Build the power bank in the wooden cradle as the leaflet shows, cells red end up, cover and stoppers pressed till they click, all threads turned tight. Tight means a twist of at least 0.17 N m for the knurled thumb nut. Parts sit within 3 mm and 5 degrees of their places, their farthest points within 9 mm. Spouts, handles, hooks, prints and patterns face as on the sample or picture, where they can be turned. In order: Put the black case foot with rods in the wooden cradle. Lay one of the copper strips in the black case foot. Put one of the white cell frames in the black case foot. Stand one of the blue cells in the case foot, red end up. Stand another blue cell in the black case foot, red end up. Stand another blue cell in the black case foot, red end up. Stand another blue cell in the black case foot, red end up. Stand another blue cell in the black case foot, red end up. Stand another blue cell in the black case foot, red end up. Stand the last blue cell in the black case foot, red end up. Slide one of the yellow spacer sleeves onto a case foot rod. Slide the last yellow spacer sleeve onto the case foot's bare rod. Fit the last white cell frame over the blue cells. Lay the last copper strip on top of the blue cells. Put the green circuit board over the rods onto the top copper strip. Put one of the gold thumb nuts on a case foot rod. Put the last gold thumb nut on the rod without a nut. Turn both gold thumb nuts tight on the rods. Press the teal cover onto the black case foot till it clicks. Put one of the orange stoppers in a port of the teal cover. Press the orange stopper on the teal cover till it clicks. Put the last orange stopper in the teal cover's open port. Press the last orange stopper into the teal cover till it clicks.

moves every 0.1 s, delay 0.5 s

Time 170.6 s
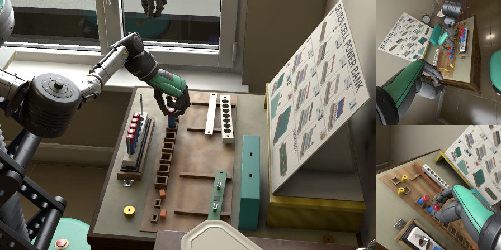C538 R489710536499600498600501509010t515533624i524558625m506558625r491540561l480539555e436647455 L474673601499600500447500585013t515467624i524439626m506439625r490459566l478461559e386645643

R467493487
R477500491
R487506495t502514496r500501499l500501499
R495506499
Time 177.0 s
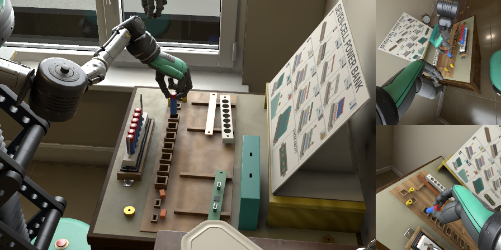C538 R491701546500600498600500509010t515533624i524557626m506560625r490540559l479540553e439643463 L474673601499600500447500585013t515467624i524439626m506439625r490459566l478461559e386645643

R463485478e496496474
R470504482r500501499
R480521488
R491530495
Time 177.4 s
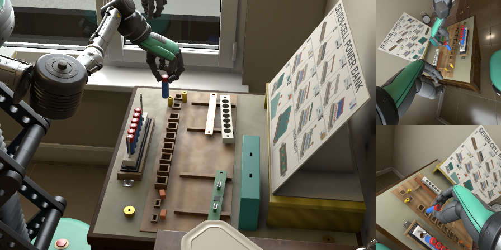C538 R484688542500600498600500509010t515533624i524557626m506560625r490541557l478541552e440639458 L474673601499600500447500585013t515467624i524439626m506439625r490459566l478461559e386645643

R497531499
R500527500
R500520500
R500511499
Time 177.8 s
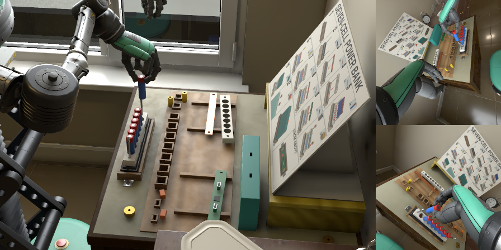C538 R470686534500600499600500509010t515533624i524557626m506560625r490542556l478542551e439639447 L474673600499600500447500585013t515467624i524439626m506439625r490459566l478461559e386646643

hold
hold
hold
R500500501
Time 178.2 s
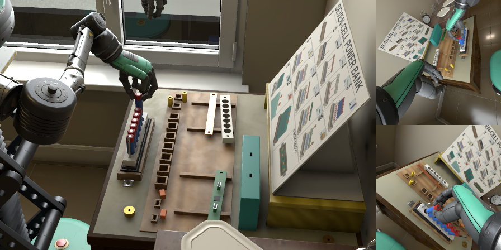C538 R469697533499600498600501509010t515533624i524557626m506560625r490542556l478542551e436644446 L474673601499600500447500585013t515467624i524439626m506439625r490459566l478461559e386646643

R500501502499500499500e502497503
R500502502
R501502501
R500503500
R500504500
R500505500
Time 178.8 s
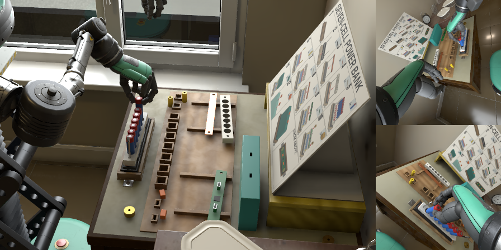C538 R469699533499600498600501509010t515533624i524557626m506560625r490542556l478542551e435646446 L474673601499600500447500585013t515467624i524439626m506439625r490459566l478461559e386646643

R500506500
R500506500
R499505500
R499504500
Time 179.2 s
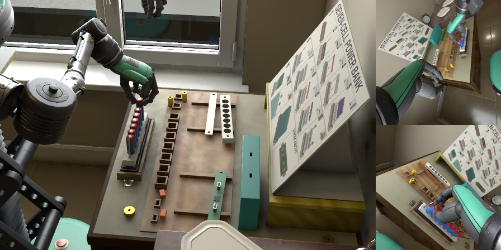C538 R469701533500600497600500509010t515533624i524557626m506560625r490542556l478542551e436645447 L474673601499600500447500585013t515467624i524439626m506439625r490459566l478461559e386645643

hold
hold
hold
R500499500t500507498i499496499m500496499 L503508492500496500500t500506501i500494500m500494500
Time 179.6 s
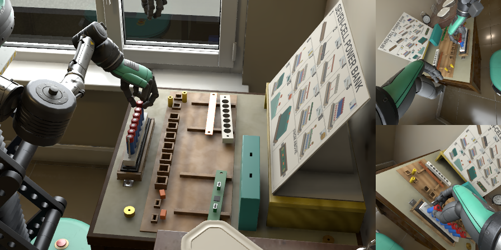C538 R469703533500600497600500509010t515533624i524557626m506560625r490542556l478542551e435646447 L474673601499600500447500585013t515467624i524439626m506439625r490459566l478461559e386645643

R500498500t500499500i500499500m500499500 L506517484500492500500t500508501i500492500m500493500e500498501
Ri500501500m500501500 L509527475500488500500
R500497499t500499500i500502500m500502500 L512534469500484500500
R499489495t500499500i500503500m500503500 L513538465500482499500
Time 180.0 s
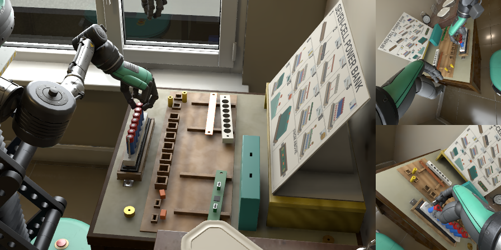C538 R469704533500600497600500509010t515533624i524557626m506560625r490542556l478542551e435647447 L474673601499600500447500585013t515467624i524439626m506439625r490459566l478461559e386645643

R498481488500499500500t500498500i500503500m500503500 L514539464500481499500e516505496
R496480472500495500500t500496500i500504500m500503500r500500501 L514540464499481499500e517523487
R494484455500490500500t500498500i500506500r500498503l500500503 L514539463499481499500e515540477
R493486446500488501500r500498506l501498505 L513538463500482499500
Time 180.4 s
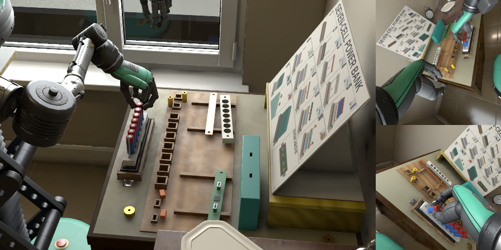C538 R469704533500600497600500509013t515531624i524557626m506560626r490542556l478542551e435647448 L476679595499600500438499579026t515474625i524433626m506433625r490459566l478461559e387645643

R492485444500488500500l500499503e468477440 L512534466500484499500
R492485445500488500500l501498505e461474442 L510526474500487499500
R492485445500488501500r500500502e454475448 L506518482500491499500
R492485446500488501500r500500502e449476454 L503509491500495499500
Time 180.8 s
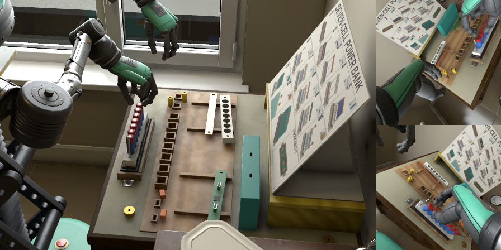C538 R468698528500600497599500512018t515530624i524561626m506564625r490542556l478542551e434643441 L482696581498600500420499560028t515475625i524432626m506432625r490459566l478461559e393647641

R492485445500489501500r500500502l500500502e444477460
R492485445500489501500r500500502e441478467
R493485444500489500500r500500502l500500501e440479475
R493485444500488500500e441482482
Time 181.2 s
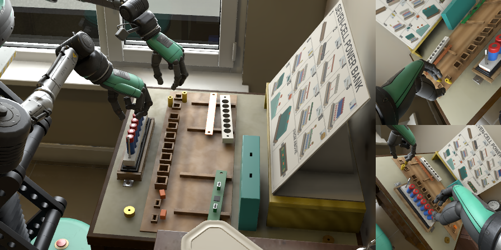C538 R465692505501600498596500529022t515529624i524566626m506565626r490540562l478540556e421635416 L487711567499600500408499540028t515475625i524432626m506432625r490459566l478461559e398665629

R493485444500488501500e446486489
R493485444499489501500e452487494
R492486446499489501500e458490498
R492486448500488501500
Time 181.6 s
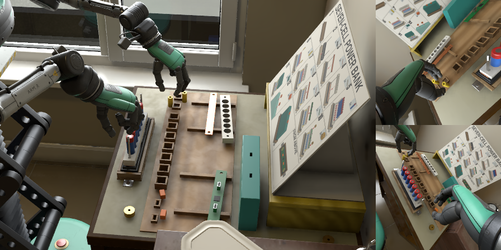C538 R462685482500600498589501545022t515529624i524566626m506565626r490540564l479539559e398625398 L488713565500600499407500536028t515475625i524432626m506432625r490459566l478461559e398667626

R493488452500489501500
R495489463500492500500
R496493475500494500500
R498497488
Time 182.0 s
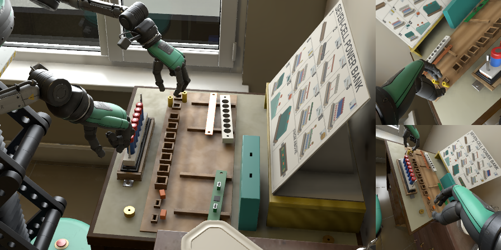C538 R459679458500600499581501559022t515529624i524566626m506565626r490540566l479539560e375618392 L488713565500600500407500536028t515475625i524432626m506432625r490459566l478461559e398667626

R500499496
hold
hold
L500506500501500500500t500495500i500504500m500503500
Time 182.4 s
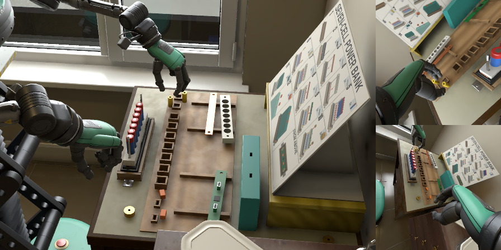C538 R457674439500600499572501570022t515529624i524566626m506565626r490540566l479539560e363615393 L488713565500600500407500536028t515475625i524432626m506432625r490459566l478461559e398668626

L499512499t500493500i500506500m500505500
L499514499501500501500t500493500i500506500m500505500
L499513500t500494500i500506500m500505500
L500510500t500494500i500506500m500505500
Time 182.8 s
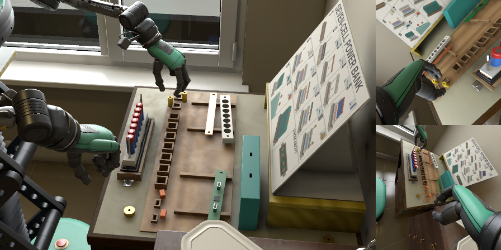C538 R456673436500600499570501572022t515529624i524566626m506565626r490540566l479539560e362615393 L488713565500600500407500536028t515475625i524432626m506432625r490459566l478461559e398668626

L500506500t500495500i500506500m500505500
L500503500t500494500i500507500m500506500
Lt500499500i500507500m500506500
Lt500497499i500503499m500501499
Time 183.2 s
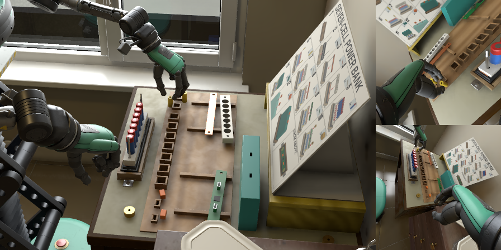C538 R456673436500600499570501572022t515529624i524566626m506565626r490540566l479539560e362615393 L487717565499600501407499536018t515469625i524437626m506436626r490459566l478461559e398669624

Lt500492497i499503498m500502498r500500499
Lt501487496i499503498m500502498r500500497l501500497
hold
L500498500t502490497i499505498m500505498r500500497
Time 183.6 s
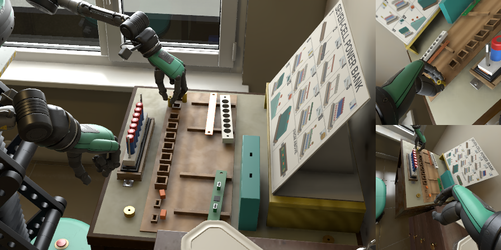C538 R456673436500600499570501572022t515529624i524566626m506565626r490540566l479539560e362615393 L487720565499600501407499536007t515464625i524443626m506441626r490459566l478461559e397669624

L500489500r500500497l501499498
L500477500i498506498l501499498
L499466496r500500497l500499498
L497462491
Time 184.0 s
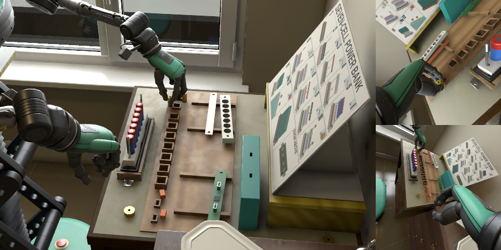C538 R456673436500600499570501572022t515529624i524566626m506565626r490540566l479539560e362615393 L487720565499600501407498536005t515463625i524444626m506442625r490459565l478461559e397669624

L492466478r500500497l500500498
L487474463500500500500
L484481453r500499497l500499498
L483486449
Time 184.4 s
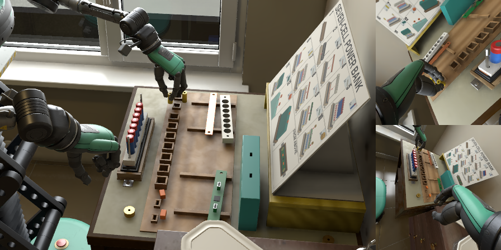C538 R456673436500600499570501572022t515529624i524566626m506565626r490540566l479539560e362615393 L487716565499600501407499536004t515462625i524444626m506442625r490459561l479460555e398668625

L482488447
L482489447r499499499l500499499
L482489447
L482489448499500500500
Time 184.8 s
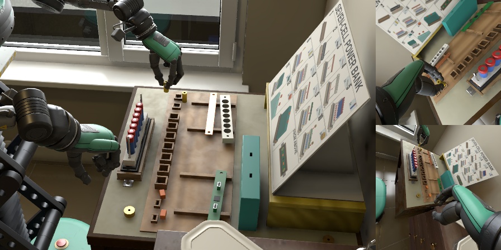C538 R456673436500600499570501572022t515529624i524566626m506565626r490540566l479539560e362615393 L484702556499600501407499536004t515462625i524444626m506442625r490459559l479460553e402669622

L482489448
L482489448
L483489450
L484491454e516497464
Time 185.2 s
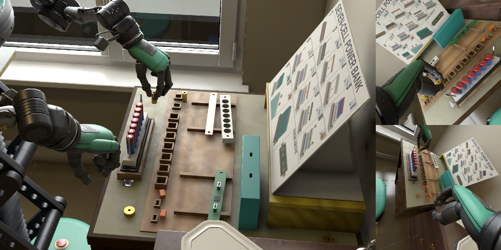C538 R456673436500600499570501572022t515529624i524566626m506565626r490540566l479539560e362615393 L477696534499600501407499536004t515462625i524444626m506442625r490458557l478459552e409676608

L489498467e516493480
L494504482e509495492
L497505493
hold
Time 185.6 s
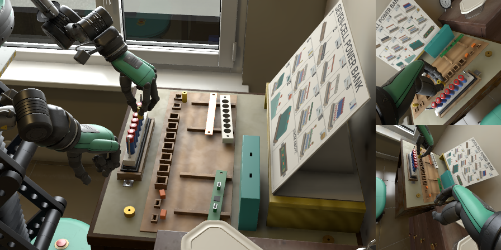C538 R456673436500600499570501572022t515529624i524566626m506565626r490540566l479539560e362615393 L470692512499600500406499535004t515462625i524444626m506442625r490458556l478458551e416680590

L500500500
hold
hold
L500501500499500499500
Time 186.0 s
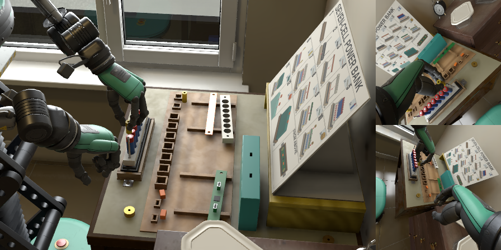C538 R456673435500600499570501572022t515529624i524566626m506565626r490540566l479539560e362615393 L465691497499600501406499535004t515462625i524444626m506442625r490458556l478458551e421679580

L499502500499500498500
L499502501t503491497r500499499
L499503501
L500504500
L500505500
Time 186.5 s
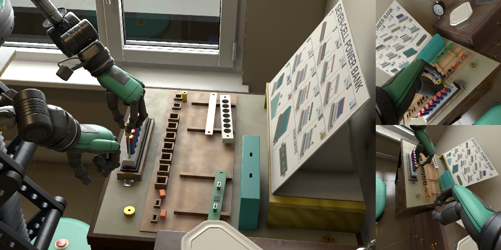C538 R456673436500600499570501572022t515529624i524566626m506565626r490540566l479539560e362615393 L465691496499600500407499535004t515462625i524444626m506442625r490458556l478458551e421679579

hold
hold
hold
L500511500499500500500
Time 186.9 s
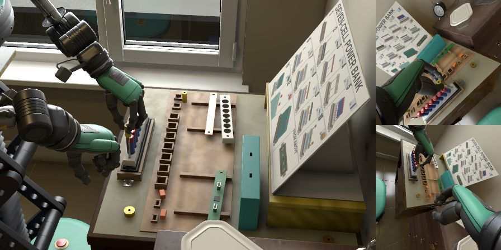C538 R456673436500600499570501572022t515529624i524566626m506565626r490540566l479539560e362615393 L465692496501600499407501536004t516463625i524444626m506442625r490457556l478458551e420679580

L500523500
L500529500499500500500
L500529500498500500500
L500523501
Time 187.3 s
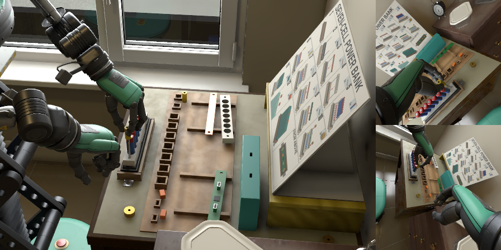C538 R456673436500600499570501572022t515529624i524566626m506565626r490540566l479539560e362615393 L465694496501600499407501536004t516463625i524444626m506443625r490457556l478458551e420680581

L500515501
L500507500
hold
hold
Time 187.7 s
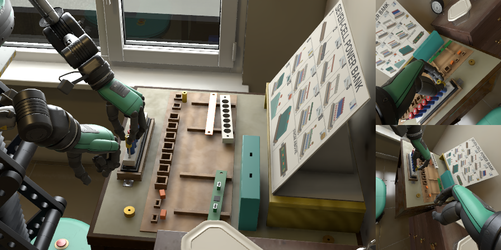C538 R456673436500600499570501572022t515529624i524566626m506565626r490540566l479539560e362615393 L465703496501600498407502535004t516463625i524444626m506443625r490457556l478458551e416681584

hold
L500499500t500495499i499503499m500502499
L500498500t499500500i500501500m500501500
Lt500501500i500499500m500499500
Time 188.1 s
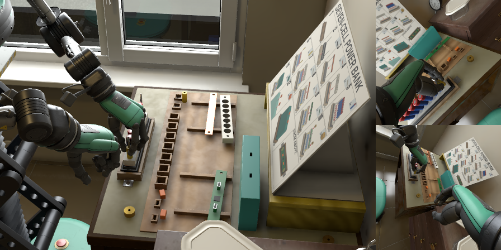C538 R456673436500600499570501572022t515529624i524566626m506565626r490540566l479539560e362615393 L465709496501600497407502536004t516463625i524444626m506443625r490457556l478458551e414682585

L500496500t501501500i500498500m500498500
L500487500t501502500i500497500m500497500
L500476501t500502500i500497500m500497500
L502467506t500508500i500491500m500492500r500501504l501502502e512494499
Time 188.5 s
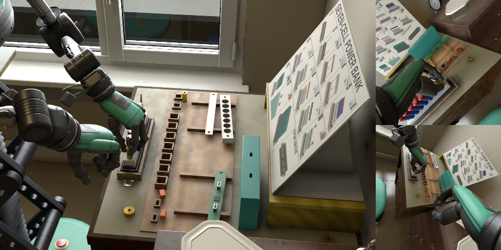C538 R456673436500600499570501572022t515529624i524566626m506565626r490540566l479539560e362615393 L465709496501600497407502536005t516463625i524444626m506443625r490457556l478458551e414682585

L505465512t499509499i500490499m500492499l500501503
L511477524501496500500i500493499m500494500r500502507l501502506
L516493534501491500500l500500504
L520505543501489501500r500500504l500501502
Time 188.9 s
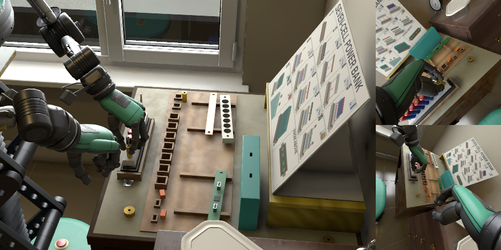C538 R456673436500600499570501572022t515529624i524566626m506565626r490540566l479539560e362615393 L465706496501600497407502535009t516465625i524441626m506440625r490457556l478458551e415682584

L522509549500490501500r500500502l500500502
L523511551501490501500r500500502
L523512551501490500500e491493533
L523512551501489500500r500500502l500500501e491491531
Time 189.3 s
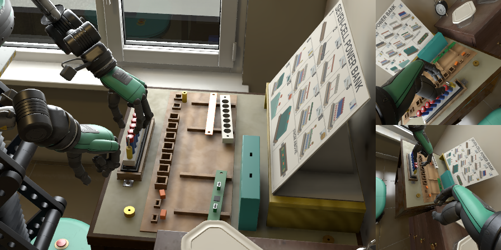C538 R456673435500600499570501572022t515529624i524566626m506565626r490540566l479539560e362615393 L467694502501600497406502534026t515473624i524432625m506432625r490459560l478460554e419679586

L523512551501489500500
L524511551501489500500
L523512551501490501500l501500501
L523512551501490501500
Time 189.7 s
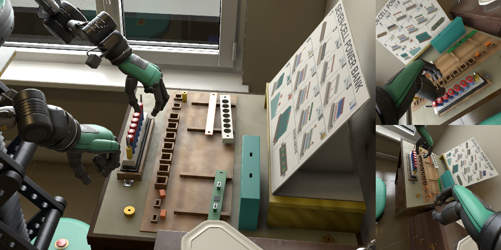C538 R456673436500600499570501572022t515529624i524566626m506565626r490540566l479539560e362615393 L476697521500600498402501519028t515475624i524432625m506432625r490459564l478460558e415678598

L523511550501490500500r500501500
L520511545501490500500l500501501
L516512536501491500500
L510515522e497496506
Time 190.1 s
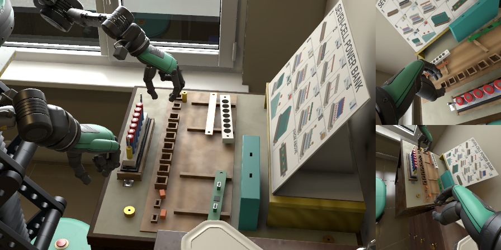C538 R456673436500600499570501572022t515529624i524566626m506565626r490540566l479539560e362615393 L487703546500600499400500501028t515475624i524432625m506432625r490459566l478460559e409674612

L505517510e497499504
L501512503
L500505500
hold
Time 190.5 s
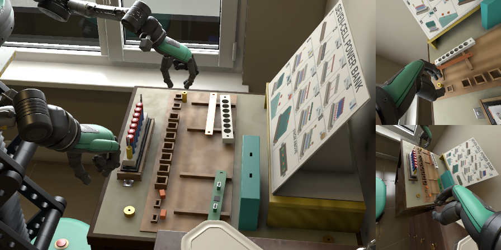C538 R456673436500600499570501572022t515529624i524566626m506565626r490540566l479539560e362615393 L496707566499600500401499487028t515475624i524432625m506432625r490460566l479461560e407671618

hold
L500505500t500498500i500502500m500503500
L500511499499499500500t500496500i500504500m500505500
L499514499i500504500m500505500
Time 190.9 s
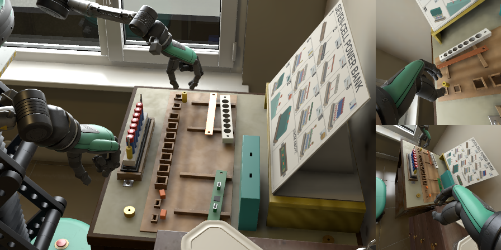C538 R456673436500600499570501572022t515529624i524566626m506565626r490540566l479539560e362615393 L497713570499600500401499484028t515475624i524432625m506432625r490460566l478461560e406671619

L499513500t500497500i500505500m500505500
L499509500t500497500i500505500m500505500
L500505499t500497500i500505500m500505500
L500503500t500497500i500505500m500505500
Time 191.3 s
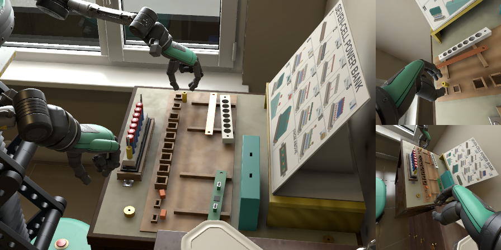C538 R456673436500600499570501572022t515529624i524566626m506565626r490540566l479539560e362615393 L498715570499600500401499484024t515473624i524433625m506434625r490460566l478461560e406671618

Lt500497500i500505500m500506500
Lt500497501i500505500m500506500
Lt500497501i500505500m500506500
L500500500t499500500i499501500m500501499
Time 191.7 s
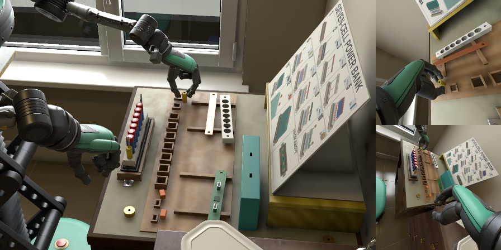C538 R456673436500600499570501572022t515529624i524566626m506565626r490540566l479539560e362615393 L497719570499600500401499484016t515470624i524439625m506439626r490460566l478461560e405672618

Lt500495498i499502499m500502498r500499499l501500499
Lt501490496i499503498m500503497r500500497l501500497
Lt501491497m500503498
Lt501491498i499505499m500504499r500500497l501500497
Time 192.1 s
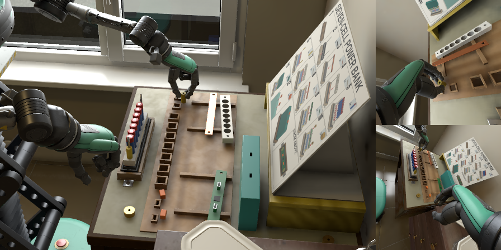C538 R456673436500600499570501572022t515529624i524566626m506565626r490540566l479539560e362615393 L497720570499600500401499484007t515467625i524444626m506446626r490460566l478461560e405672617

Lr500500497l501499497
Lr500500497
Li499505498m499505498r500500497l500500498
Lr500500497l500500498
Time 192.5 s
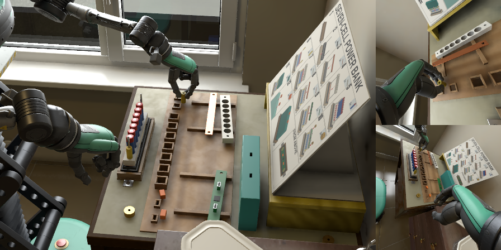C538 R456673436500600499570501572022t515529624i524566626m506565626r490540566l479539560e362615393 L497720570499600500401499484005t515466624i524444625m506446625r490460564l479461558e405672617

hold
Lm500504498r500499497l500499498
L500494500
L499483499
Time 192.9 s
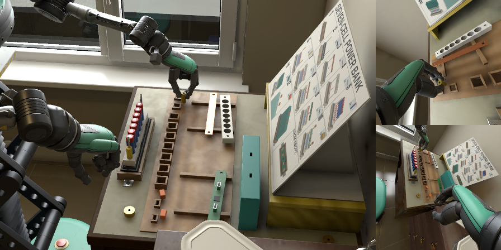C538 R456673436500600499570501572022t515529624i524566626m506565626r490540566l479539560e362615393 L497720570499600500401499484005t515466624i524445626m506447626r490460561l479460555e405672617

L493473492m500503498r499499499l500499499
L482469481
L473469471
L468470466r500498499l500499499
L467471464
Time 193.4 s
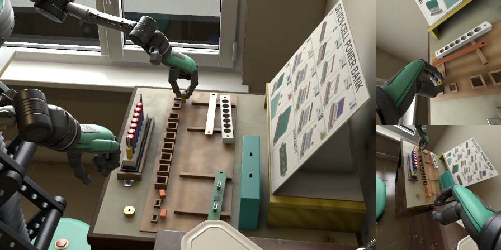C538 R456673436500600499570501572022t515529624i524566626m506565626r490540566l479539560e362615393 L497718570499600500401499484004t515466624i524445625m506447625r490459557l479460552e405672618

L467472464e508506485
L468473465
L469474467
L475481473
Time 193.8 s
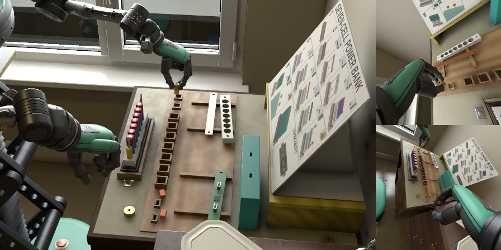C538 R456673436500600499570501572022t515529624i524566626m506565626r490540566l479539560e362615393 L491707563500600500401499484005t515466624i524445625m506447625r490459557l478459552e405672617

L483492482
L491500491
L497502497
hold
